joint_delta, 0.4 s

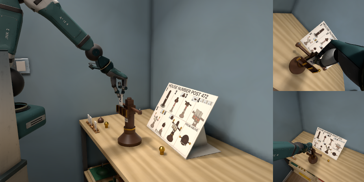R joints 55 4 131 5 -6, 331 -371 1071, -2 -8 -100, 64 -77 5, 0, tips 15 40 124, 16 55 125, 6 45 63. Torso joints 679. Base. Camera -612 -610 1278, 97 16 -19, 17 -99 0

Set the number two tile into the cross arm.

R543510496491442500t501508497i501492497m500500500 B500500500
